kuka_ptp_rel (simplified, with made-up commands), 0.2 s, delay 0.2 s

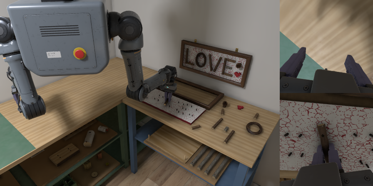R joints 3 2 38 85 -1 -89 -7, 364 -495 41, 0 1 -100, -50 -86 0, 14. L joints -16 -9 29 120 -1 -101 -38, 286 390 129, 0 0 -100, -14 -99 0, 94. Torso joints 645. Base. Camera -892 -227 869, 85 -5 -52, -7 -100 -2

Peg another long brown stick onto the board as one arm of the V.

R: PTP_REL {A1 0.09, A2 0.08, A3 -0.05, A4 -0.94, A5 0.03, A6 0.83, A7 0.02}
R: GRIP(0.4)
